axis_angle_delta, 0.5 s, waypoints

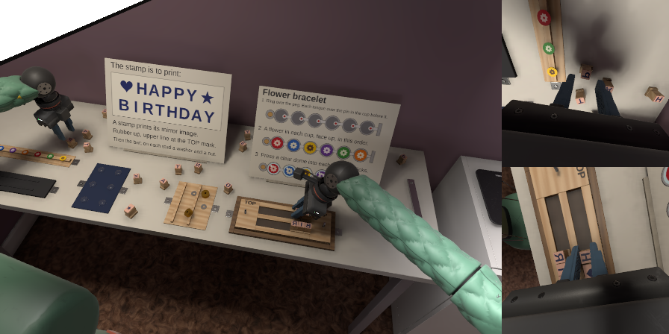R 629 -306 845, -3 44 -90, 100 6 0, 17. L 722 503 870, 0 0 -100, 99 -12 0, 36. Camera 58 -281 1724, 62 13 -78, 24 -97 3

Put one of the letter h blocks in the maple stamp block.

right position: 0.1 -0.2 -0.5; gripper: 0.0
left position: 0.0 0.0 0.0
